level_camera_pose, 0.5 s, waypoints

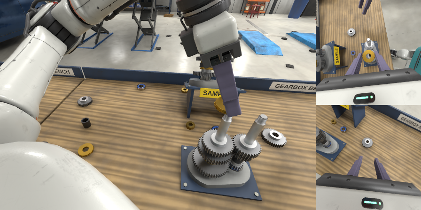R 471 310 202, -14 83 54, 97 0 25, 47. L 145 191 242, 44 89 -6, -14 0 -99, 49. Base. Head 40 40. Camera 455, 0 64 76, 100 0 0
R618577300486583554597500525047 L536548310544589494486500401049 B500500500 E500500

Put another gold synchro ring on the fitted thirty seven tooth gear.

R618577301486583554597500525047 L537548308545589494486500401039
